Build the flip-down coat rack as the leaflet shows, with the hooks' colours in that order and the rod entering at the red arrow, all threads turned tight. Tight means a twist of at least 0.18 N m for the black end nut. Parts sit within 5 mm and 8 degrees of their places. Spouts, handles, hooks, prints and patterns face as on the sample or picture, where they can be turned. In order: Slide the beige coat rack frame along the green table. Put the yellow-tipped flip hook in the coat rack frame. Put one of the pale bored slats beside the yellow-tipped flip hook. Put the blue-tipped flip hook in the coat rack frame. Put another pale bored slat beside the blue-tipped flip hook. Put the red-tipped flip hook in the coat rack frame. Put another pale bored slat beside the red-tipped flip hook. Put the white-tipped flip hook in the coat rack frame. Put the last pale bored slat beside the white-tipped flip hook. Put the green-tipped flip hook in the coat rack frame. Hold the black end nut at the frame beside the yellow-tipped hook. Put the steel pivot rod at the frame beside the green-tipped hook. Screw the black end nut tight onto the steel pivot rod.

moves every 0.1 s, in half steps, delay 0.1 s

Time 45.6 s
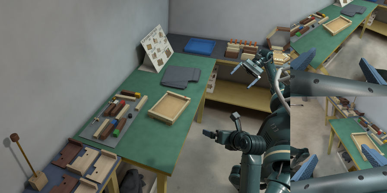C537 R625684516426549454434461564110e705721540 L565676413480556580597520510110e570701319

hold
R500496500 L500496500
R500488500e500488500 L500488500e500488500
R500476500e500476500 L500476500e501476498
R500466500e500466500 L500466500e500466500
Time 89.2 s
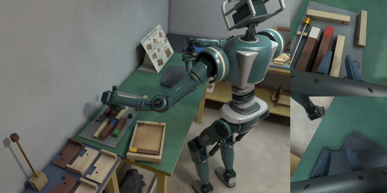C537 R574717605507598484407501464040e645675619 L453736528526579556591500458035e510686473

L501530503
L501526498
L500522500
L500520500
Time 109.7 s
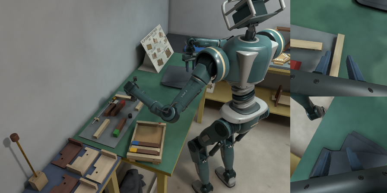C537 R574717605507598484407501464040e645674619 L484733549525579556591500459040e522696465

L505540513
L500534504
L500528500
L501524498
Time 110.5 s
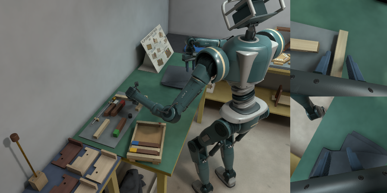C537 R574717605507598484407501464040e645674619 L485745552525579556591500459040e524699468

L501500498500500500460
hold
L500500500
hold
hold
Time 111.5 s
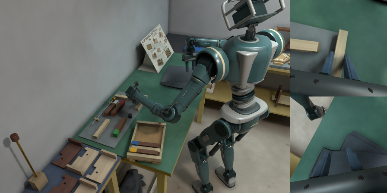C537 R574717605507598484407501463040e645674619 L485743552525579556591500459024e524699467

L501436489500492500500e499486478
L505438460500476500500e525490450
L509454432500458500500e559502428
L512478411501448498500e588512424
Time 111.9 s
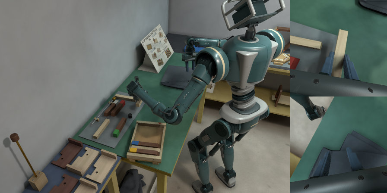C537 R574717605507598484407501464040e645674619 L485730546517579559596500472024e525697462

L511496404501442498500e607518430
L511502399500440500500e617516441
L510502397500440500500e622512455
L511504395500440500500
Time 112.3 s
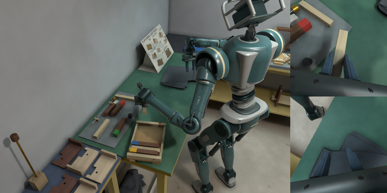C537 R574717605507598484407501464040e645675619 L488728524491579561599500515024e547700447

L511506393500438500500
L511504393500438500500
L511502393500440500500
L511504393498440499500
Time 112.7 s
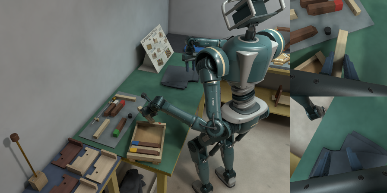C537 R574717605507598484407501464040e645674619 L491729501464578551581500558024e574701442

L512504391498440499500
L512502391500440500500
L513502394500442500500
L514502407500448500500e553508533
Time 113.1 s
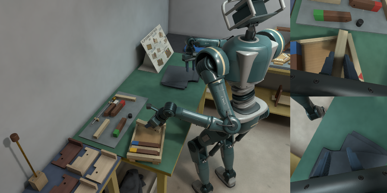C537 R574717605507598484407501464040e645674619 L493729477446579530548500588024e593700445

L512502422500456500500e538508528
L509502442500468500500e525500513
L506502463498480499500e515492500
L502500481498490499500e506494496
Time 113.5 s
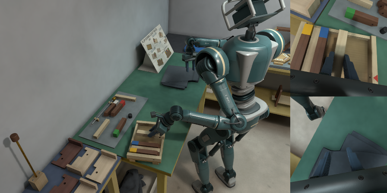C537 R574717605507598484407501463040e645675619 L496730462440579513520499598024e602700451

Le503498497
L500500500
hold
L497502501
L483508503498500495500
L470514504499500488500
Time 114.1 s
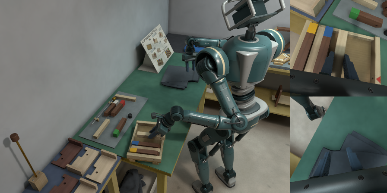C537 R574717605507598484407501464040e645674619 L496730461440579511518500598024e602699450

L477518503
L491520500
L500518500500500500500
L500518500
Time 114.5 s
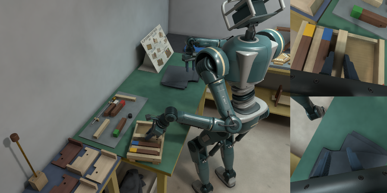C537 R574717605507598484407501463040e645674619 L492734461444582510518500598024e596701448

L497512501
L493506501
L496506500501500507500
L500512500501500512500
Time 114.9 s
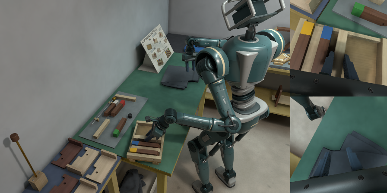C537 R574717605507598484407501464040e645674619 L491736461444582510518500598024e595702449

L502516501502500510500
L502516501
hold
hold
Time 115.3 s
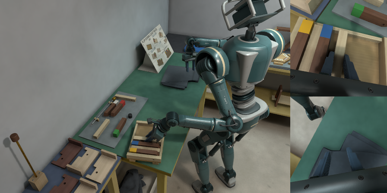C537 R574717605507598484407501464040e645674619 L491740462439579511518500598024e599703452

hold
L500502500500500500510
L500502500500500500506
L500500500
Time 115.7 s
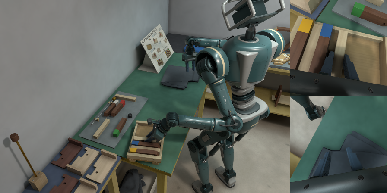C537 R574717605507598484407501463040e645674619 L491740461439579511518500598029e599703452

hold
L501492498
L500478500
L492464512498508499500
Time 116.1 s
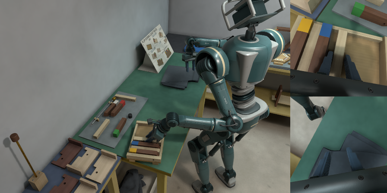C537 R574717605507598484407501463040e645674619 L491739461439579511518500598030e599703452

L481456531499520497500
L468462556499536497500
L453480580498552495500
L444494593496562494500
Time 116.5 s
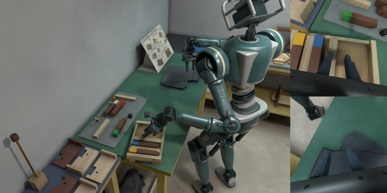C537 R574717605507598484407501463040e645674619 L487731468442579519532500595030e591701446

L443498597495566496500
L444498598495566496500
L445498596495564496500e367482503
L444498593495564496500e366480518
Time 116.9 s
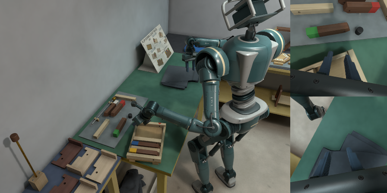C537 R574717605507599484407501463040e645674619 L475731488461583540572501569030e565697439

L444496593495564498500e365472531
L445496591495564498500e368462543
L446496590494564499500e372456558
L449496582493560501500e384452566
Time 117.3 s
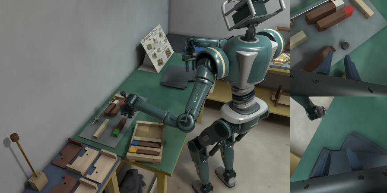C537 R574717605507599484407501464040e645674619 L463731508486585550596500527030e535691445

L454496571495552502500e403454568
L460498563496546500500e418458573
L465498552496540500500e434462573
L468498540497534501500e449470569
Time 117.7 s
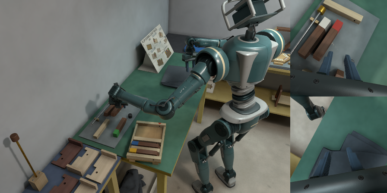C537 R574717605507599484407501463040e645675619 L453730525507588548599500486030e513681460

L472500538497530501500e461486575
L476500533497526501500e471492573
L482500529499522502500e478492563
L487500518499514502500
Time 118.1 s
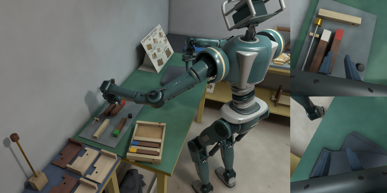C537 R574717605507599484407501463040e645675619 L446730533518589543593499463030e504676476

hold
L499500502
hold
hold
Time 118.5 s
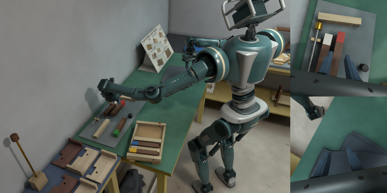C537 R574717605507599484407501463040e645674619 L445730535520589541590500457030e502675481

hold
L502512505
L502526510
L503540512
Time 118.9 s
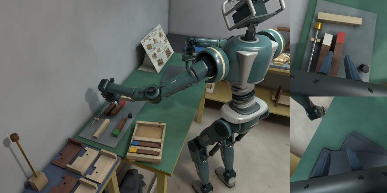C537 R574717605507598484407501463040e645674619 L445732536520589541590500457030e502676482

L505546513
L505540509
L501528503
L500514500
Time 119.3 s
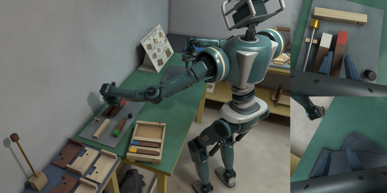C537 R574717605507598484407501463040e645674619 L446740538520589541590500457030e503679485

hold
hold
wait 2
L498500499500500500470
hold
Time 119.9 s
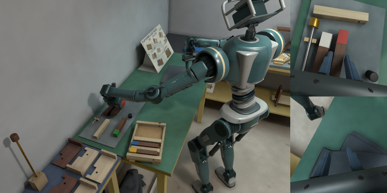C537 R574717605507598484407501464040e645674619 L446741538520589541590500457030e503680486

hold
L502500501
L502498501
L500484500
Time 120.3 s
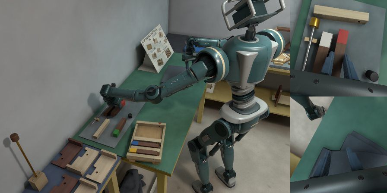C537 R574717605507598484407501463040e645674619 L446741538520589541590500457024e503679486

L500466500
L502440495500496500500
L508428488500492500500
L517444477500482500500e510482430
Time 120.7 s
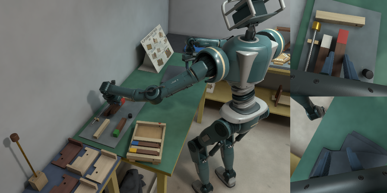C537 R574717605507598484407501464040e645674619 L446734538519589541591500458024e503677482

L526470468500474500500e523496420
L529482465501472498500e531500422
L530486463501470498500e538512432
L537494453500462500500e558542436
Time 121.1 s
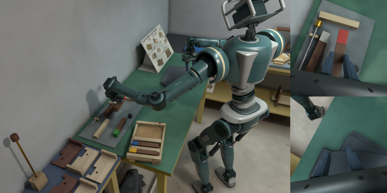C537 R574717605507598484407501463040e645675619 L451726531512589544597500474024e507675466

L543500440500454500500e576558436
L546502429500446500500e587554434
L553502418498438499500e601548434
L559502410499434497500e613546440
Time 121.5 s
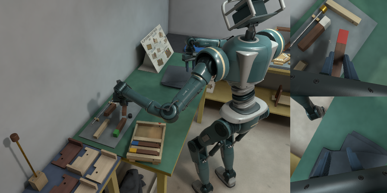C537 R574717605507598484407501464040e645675619 L460725519496589546600500508024e523685452

L560502407501432498500
L560504407500430500500e624540469
L560504407500430500500e624540484
L563504406501432498500e622532494
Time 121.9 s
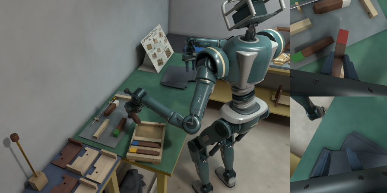C537 R574717605507598484407501464040e645674619 L473725499474589538583500556024e549694441

L565506406501432498500
L563506410499434497500
L556506420499442497500
L545504435500452500500
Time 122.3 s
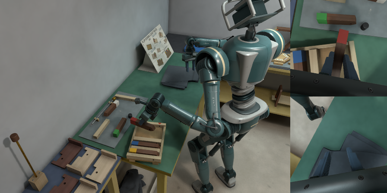C537 R574717605507598484407501464040e645675619 L486725479459589520545500589024e574699441

L532504453500466500500
L519502473500480500500
L509502489
L503502499501498498500
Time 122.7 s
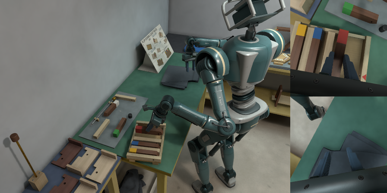C537 R574717605507598484407501463040e645675619 L494725468455589508519500598024e587700443

hold
L499500502500500500500
hold
hold
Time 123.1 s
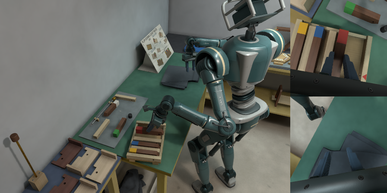C537 R574717605507598484407501463040e645675619 L494726468455589508518500598024e587700443

L492510498
L486520498
L489524499
L496522500
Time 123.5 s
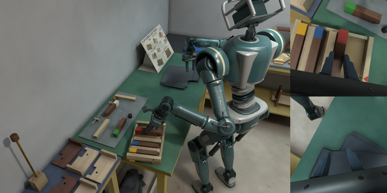C537 R574717605507598484407501463040e645675619 L493728468456589508518500598024e586701444

L500524500
L500524500
L496522498
L495518496
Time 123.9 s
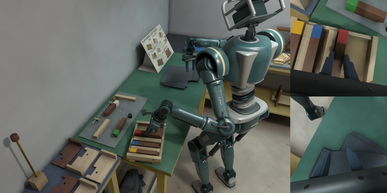C537 R574717605507598484407501464040e645675619 L492733468455589508518500598024e587702445

L494510489
L495504482
L495500478
L495500478
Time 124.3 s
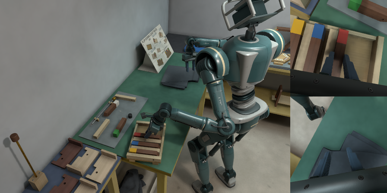C537 R574717605507598484407501464040e645675619 L491736466456589508518500598024e587702445

hold
L500502496
hold
hold
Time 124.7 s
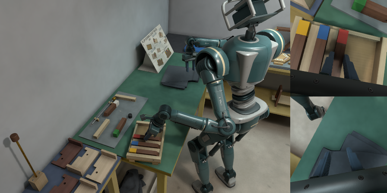C537 R574717605507598484407501464040e645675619 L491736463455589508518500598024e587701445

hold
L498500499500500500517
hold
hold
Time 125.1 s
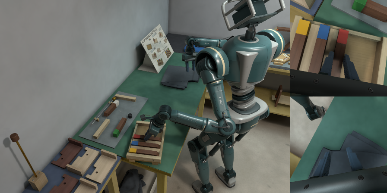C537 R574717605507598484407501464040e645675619 L491736463455589508518500598030e587701445

hold
L502492501
L501478503
L494466517
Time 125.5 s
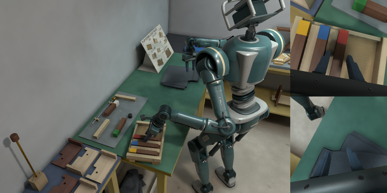C537 R574717605507598484407501463040e645675619 L491736463455589508518500598041e587701444

L485460542499502497500
L476458566500504496500
L470458585500504496500e413514508
L468460595498504495500e398516517
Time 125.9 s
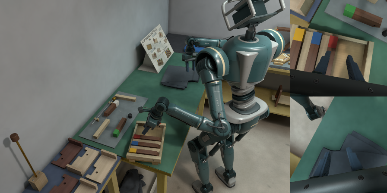C537 R574717605507598484407501464040e645675619 L488727471457590509519500598041e578701443

L467462597498504495500e391504518
L466468599498504495500e385476502
L465474601501504494500e378452493
L467482601501504494500e379452509
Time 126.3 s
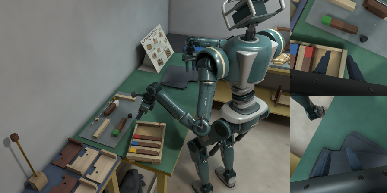C537 R574717605507599484407501463040e645674619 L480719492460591508522501597041e555701445

L465488605499504493500e382450523
L465494605498504495500e390452540
L464498602500504496500
L464504602501504494500
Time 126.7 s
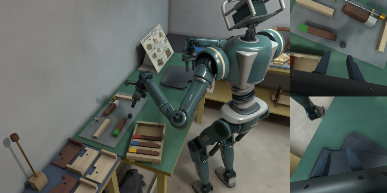C537 R574717605507599484407501464040e645675619 L472717514465593508525501597041e529690450

L463510604501504494500
L464516602501506494500e437478579
L463522600501504494500e457500590
L464530598501504494500e471518601
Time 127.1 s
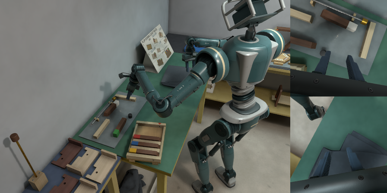C537 R574717605507599484407501464040e645675619 L464719536470595508528501596041e511682465

L466538599502506495500e484528607
L472540595502506495500
L476536586502504496500
L482528569501504498500
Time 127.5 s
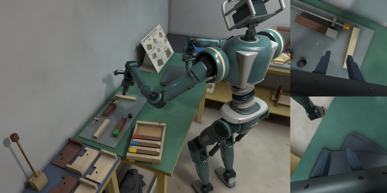C537 R574717605507599484407501463040e645675619 L456726556474596508530501595041e506686487

L488520550501504498500
L493512530
L499506513
L502502505
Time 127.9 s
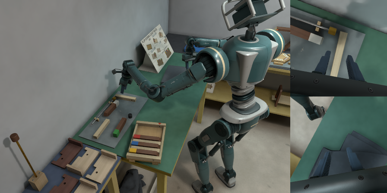C537 R574717605507599484407501463040e645675619 L453730567475597508532500595041e506687499

hold
hold
hold
L503516499
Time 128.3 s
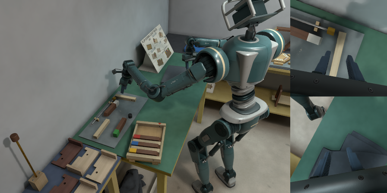C537 R574717605507598484407501464040e645675619 L453730567475596508532500595041e506687499

L504530500
L504542500
L504546500
L503542499500502500500
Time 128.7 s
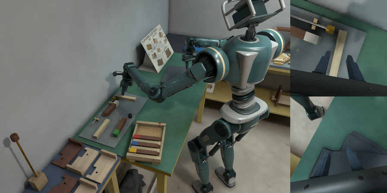C537 R574717605507598484407501464040e645675619 L454736567475597508532500595041e508689499

L500534500
L500528500
L503522499
L501514498
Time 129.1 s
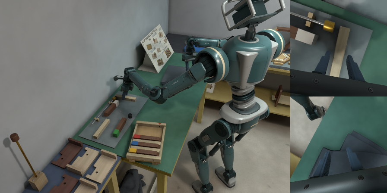C537 R574717605507598484407501464040e645675619 L454744567475597509533500594041e509691499

L500504500
hold
hold
hold
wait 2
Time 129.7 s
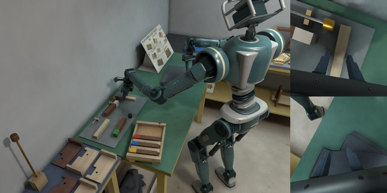C537 R574717605507598484407501464040e645675619 L455745567475597509533500594041e509691499

L497498501
hold
L500500500
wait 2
L500500500500500500460
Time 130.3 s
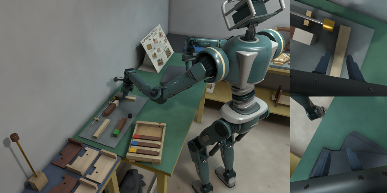C537 R574717605507598484407501463040e645675619 L454745567475597509533500594041e509691499

hold
hold
hold
hold
